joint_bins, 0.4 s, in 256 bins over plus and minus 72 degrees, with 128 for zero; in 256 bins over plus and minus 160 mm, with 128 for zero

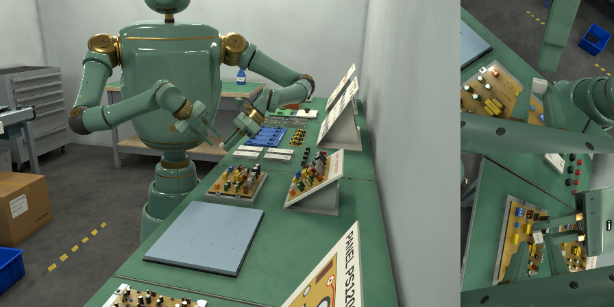R joints 54 18 -62 109 89 -81 -83, 396 86 960, 0 70 -71, 0 71 70, 27. L joints 48 56 -58 117 -105 67 115, 397 129 928, -1 -71 -71, -100 0 1, 19. Torso joints 338. Base. Camera 1541 -161 1306, -91 24 -32, 26 97 0

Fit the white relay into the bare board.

128 127 128 126 129 128 126 63 128 128 128 128 128 128 128 33 128 128 128 128
